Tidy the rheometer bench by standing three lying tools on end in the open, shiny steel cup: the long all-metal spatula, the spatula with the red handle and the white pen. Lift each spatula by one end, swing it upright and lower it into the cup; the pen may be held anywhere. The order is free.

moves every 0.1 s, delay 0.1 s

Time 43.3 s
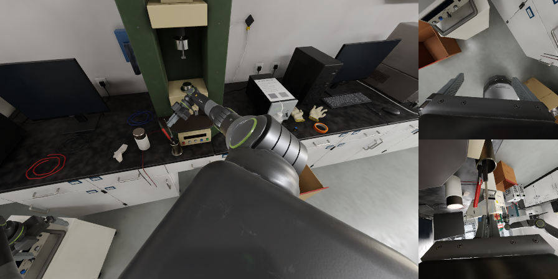C552 R444642383434550444561490421005e519604352 L347673256500600500554500584110e406614212

hold
hold
hold
R501498497
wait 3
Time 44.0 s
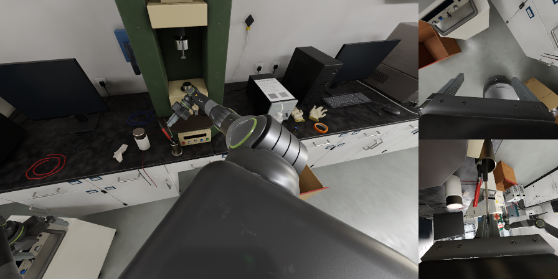C552 R444642382434550444561491421005e520605352 L347673256500600500554500584110e406614212

R503494496501500501500
R506489494
R507488493501500502500 L501499498
R505489492
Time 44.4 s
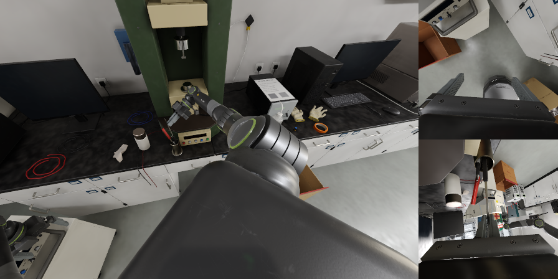C552 R446639381433550444561493421005e525605351 L347673256500600500554500584110e406614212

R503492492500500502500
R501493492500500502500
R499495492500500503500
R499497493
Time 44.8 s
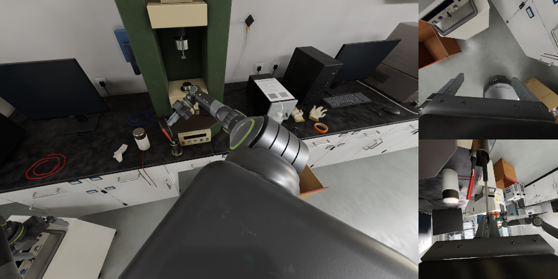C552 R446636378432547444561495421005e529607351 L347673256500600500554500584110e406614212

R499500495501500502500
R497501497501500502500
R496504498501500502500
R495506499
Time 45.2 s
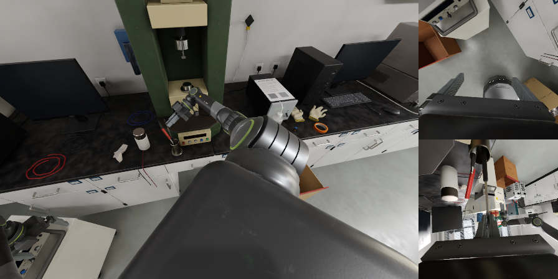C552 R444637378431546445561497421005e528608350 L347673256500600500554500584110e406614212

R497504499500500501500
hold
hold
hold
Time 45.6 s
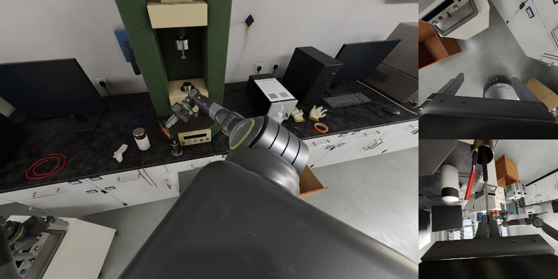C552 R444639378430545445561498421005e527608349 L347673256500600500554500584110e406614212

hold
R501504498
R500509498
R500511498
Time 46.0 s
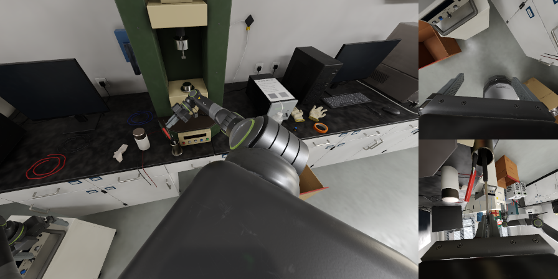C552 R444641378430545445561497421005e526609349 L347673256500600500554500584110e406614212

R501512498
R501513497
R501513497
R501511498
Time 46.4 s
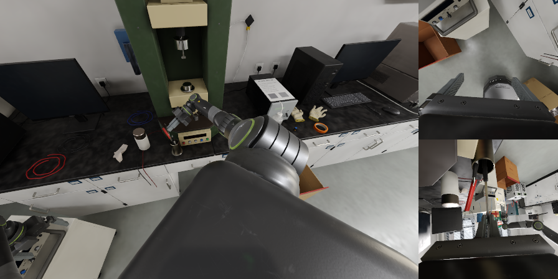C552 R444647377430545444561497421005e524610348 L347673256500600500554500584110e406614212

R501509498
R501508498
R501507498
R501505498
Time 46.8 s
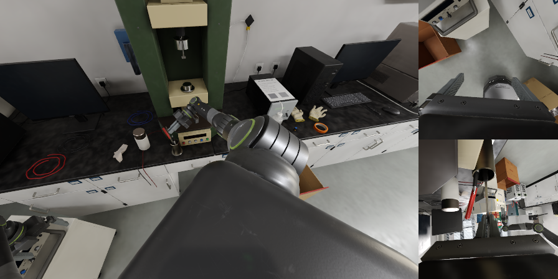C552 R444652377430545445561497421005e522610347 L347673256500600500554500584110e406614212

R500503498
hold
hold
hold
R501498498501500500525
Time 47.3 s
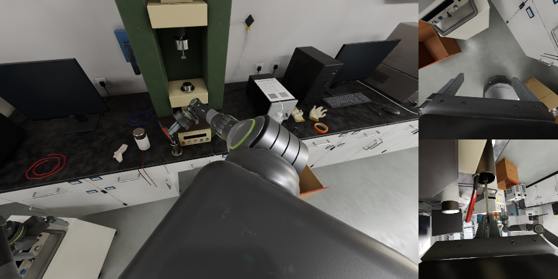C552 R444653377430545445561497421005e521610347 L347673256500600500554500584110e406614212

hold
hold
hold
hold
